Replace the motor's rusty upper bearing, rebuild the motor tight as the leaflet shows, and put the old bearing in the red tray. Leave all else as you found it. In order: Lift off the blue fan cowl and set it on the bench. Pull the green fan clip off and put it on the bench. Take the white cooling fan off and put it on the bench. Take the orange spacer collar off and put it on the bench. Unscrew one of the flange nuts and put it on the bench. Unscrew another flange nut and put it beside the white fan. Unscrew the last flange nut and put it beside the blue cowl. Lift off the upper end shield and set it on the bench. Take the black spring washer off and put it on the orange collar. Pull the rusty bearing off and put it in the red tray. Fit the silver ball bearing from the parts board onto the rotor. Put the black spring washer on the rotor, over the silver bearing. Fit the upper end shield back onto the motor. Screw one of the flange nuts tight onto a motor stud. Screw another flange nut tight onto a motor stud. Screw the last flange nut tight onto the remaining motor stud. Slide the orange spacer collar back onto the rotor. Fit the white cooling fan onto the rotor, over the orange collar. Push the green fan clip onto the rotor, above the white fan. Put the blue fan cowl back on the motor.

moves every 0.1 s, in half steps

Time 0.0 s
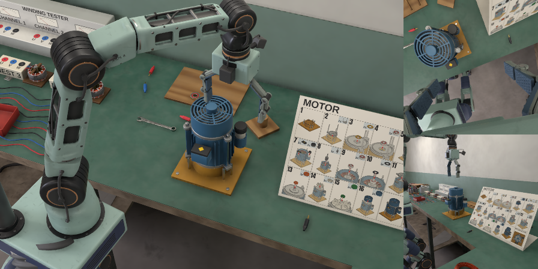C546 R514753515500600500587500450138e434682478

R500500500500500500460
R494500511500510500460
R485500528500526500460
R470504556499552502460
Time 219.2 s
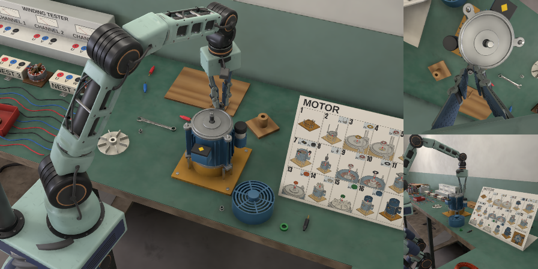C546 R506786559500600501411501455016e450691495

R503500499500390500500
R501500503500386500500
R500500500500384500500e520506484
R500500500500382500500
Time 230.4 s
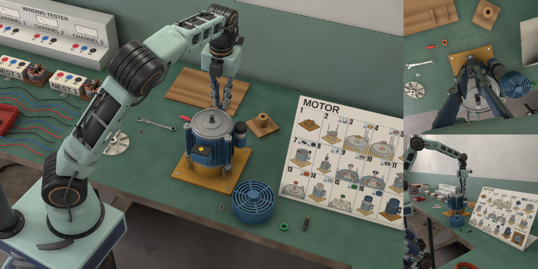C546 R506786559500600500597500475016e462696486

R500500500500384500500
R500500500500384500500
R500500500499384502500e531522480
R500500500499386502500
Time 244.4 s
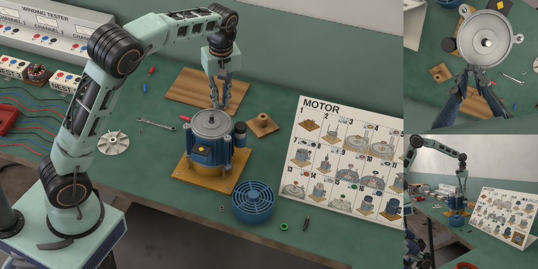C546 R506786558500600500407500463016e450691496

R500502500500410500500
R500502500500394500500
R500502500500390500500e518504483
R502502501500388500500
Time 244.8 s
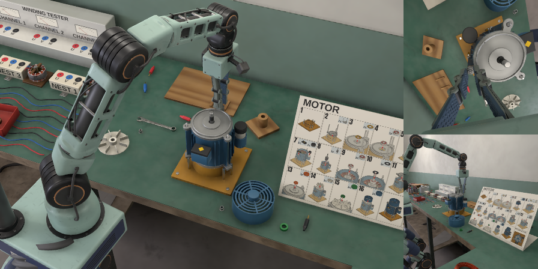C546 R506786559500600500461500408016e453692493

R502502501500388500500
R500502500500388500500
R501502498502388501500e519508481
R503502499502388501500
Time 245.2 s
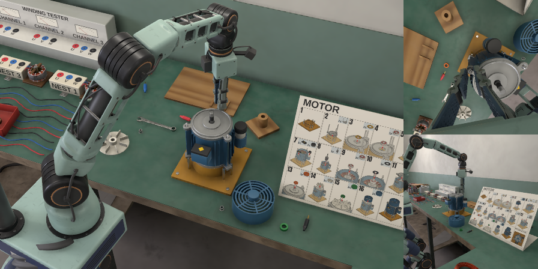C546 R506786558500600501543501410016e456693490

R502502501500386500500
R499502502500386500500e523510483
R500502500500388500500
R503500499500394500500
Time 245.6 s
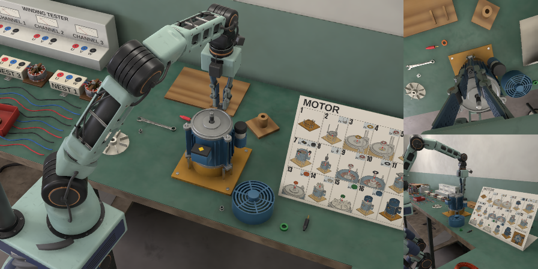C546 R506786558500600500596500472016e461695486

R499500502500402500500e523512483
R500500500500420500484
R501500498500456500500
R500500500500486500500
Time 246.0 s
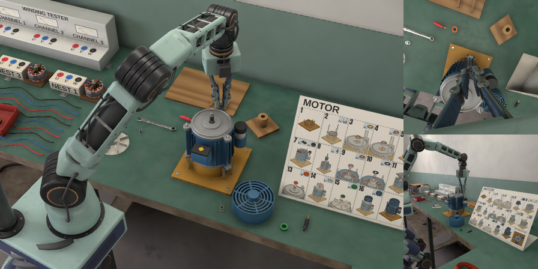C546 R506786559500600500598500520010e465697483

hold
hold
hold
R499500502500504500500
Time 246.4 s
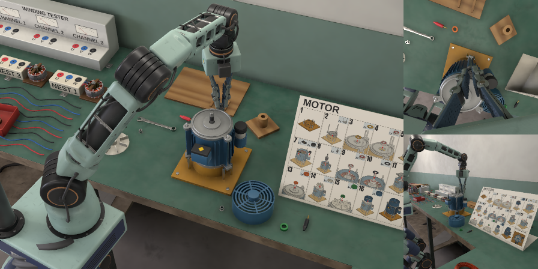C546 R506786559500600500598500520009e465697483

R500500500500530500500
R500500500500560500500
R499500502500584500500
R499500502500598500500e482490513
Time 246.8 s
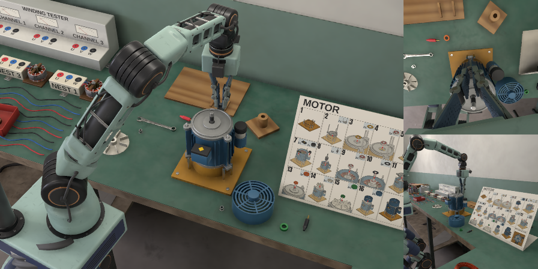C546 R506786559500600500596500471009e462696486

R500500500500602500500
R500500500500604500500
R500500500500602500500
R500500500500604500500
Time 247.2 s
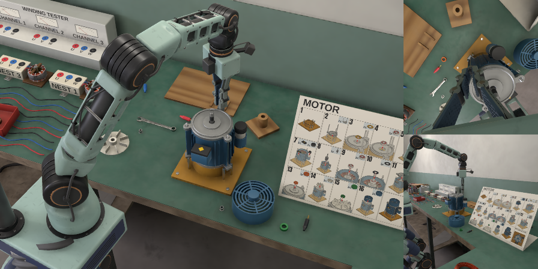C546 R506786559500600500547501411009e458693489

R500500500500604500500e484494512
R500500500500602500500
R500500500501602498500
R500500500498604499500
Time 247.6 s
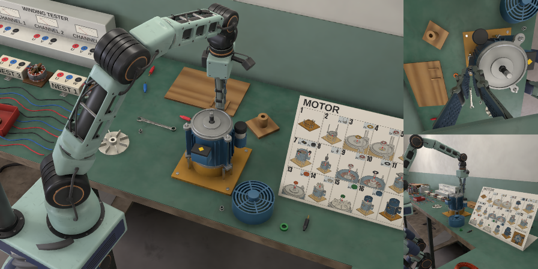C546 R506786559500600501470501405009e454692492

R500500500498602499500
R500500500500602500500e489496508
R501498498500590500500
R501498498500572500500
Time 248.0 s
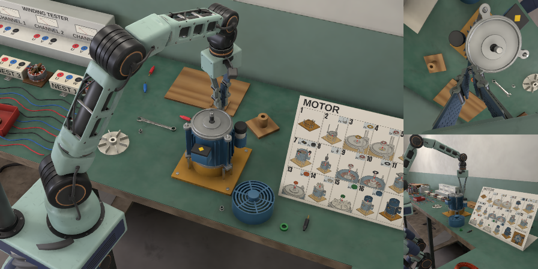C546 R506786559500600501415500447009e451691495

R499498497500542500500
R499498497500516500500
hold
hold
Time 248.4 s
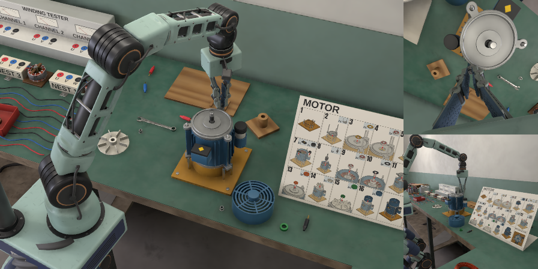C546 R506786559500600501409500459009e450691496

R499498497500500500511
hold
hold
hold
R499500502
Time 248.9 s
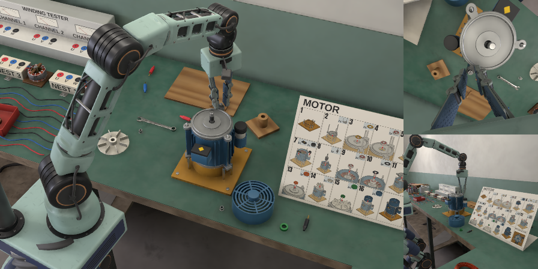C546 R506786558500600501409500459020e450691495

R499486502500498500500
R492472502500494500500
R465472511500480500500
R432480521500462500500
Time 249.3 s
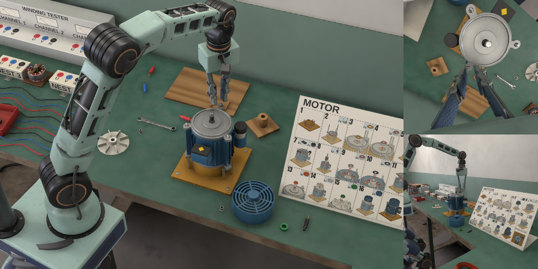C546 R503782559500600501412500452020e447689495

R405490529498444499500
R387496533498434499500
R381500536500432500500
R382504534502432501500e468488492
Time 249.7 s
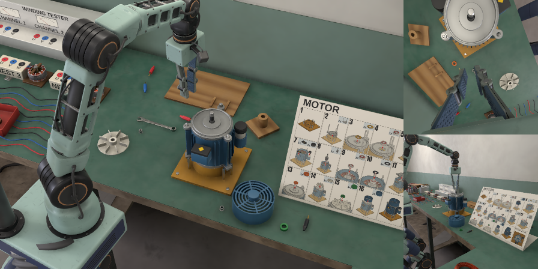C546 R480780566501600501443501418020e437685493

R387518533499432502500
R389534534499434502500
R400556530499442502500
R414578525502452501500
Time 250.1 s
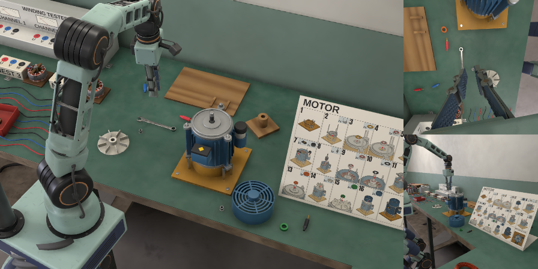C546 R455788573501600500489500401020e434685494

R435596520501462503500
R451608515501472503500
R469614511502482501500
R481612506502490501500e540536553
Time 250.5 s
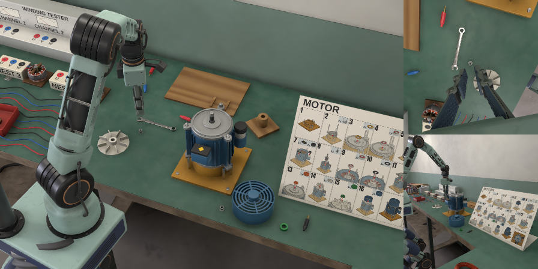C546 R444811576500600500512500401020e440690505

R492586502500496500500e532532542
R498556499
R498526499
hold
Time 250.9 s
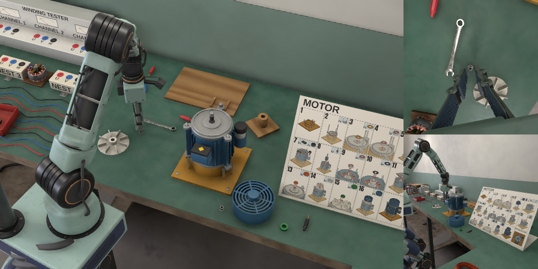C546 R442825576500600500514500401020e444695512

hold
hold
hold
R500516500500496500500
R500530500500494500500
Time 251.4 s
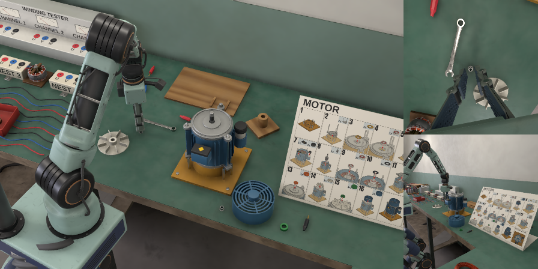C546 R442827576500600500516500401020e445696513

R500532500500496500500
R500524500
R500514500
R500504500500500500480
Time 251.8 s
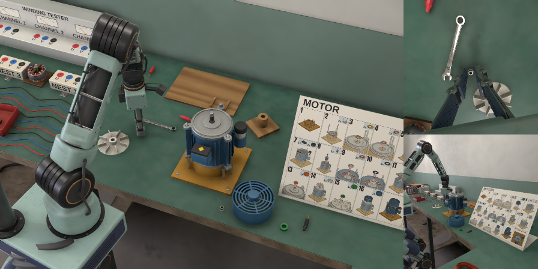C546 R442832577500600500517500401020e446698516

hold
hold
hold
hold
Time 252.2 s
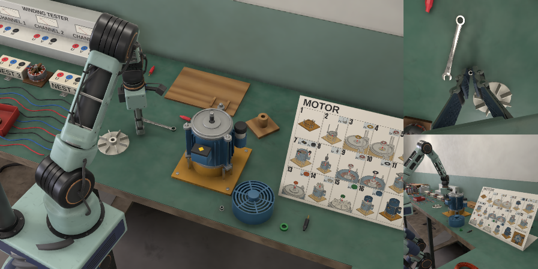C546 R442831576500600500517500401009e446698516

hold
hold
hold
R500480500
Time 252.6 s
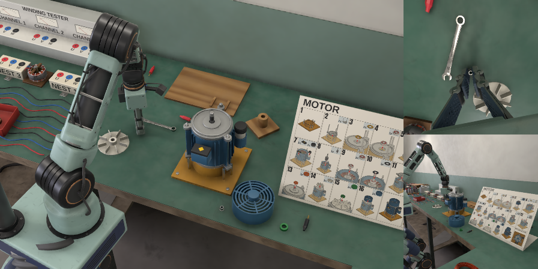C546 R442831576500600500517500401009e446698516

R500456500500498500500
R501424498500496500500
R506400497500490500500e477462440
R513384489500480500500e475462432
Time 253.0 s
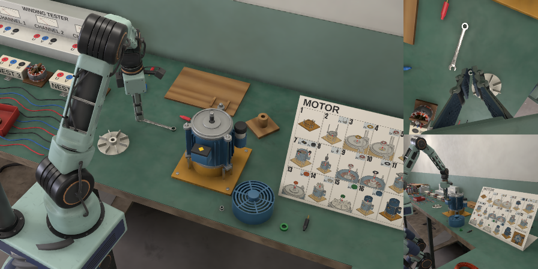C546 R443813576500600501523501403009e442691506

R518386480499468502500
R526386473499450502500
R534394466497432501500
R545408458498416499500
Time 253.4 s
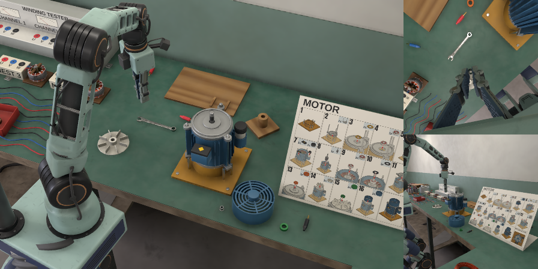C546 R450789570500600501561501421009e434684491

R548426453497408501500
R552442449497400501500
R553458447498398499500
R555470448498398499500
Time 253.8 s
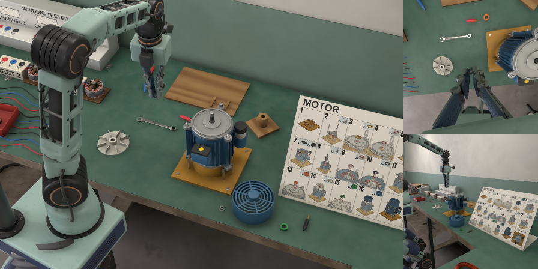C546 R462777558500600501599500484009e425681483

R553480447498398499500
R555488448500396500500
R554492445500394500500
R553498447498396499500
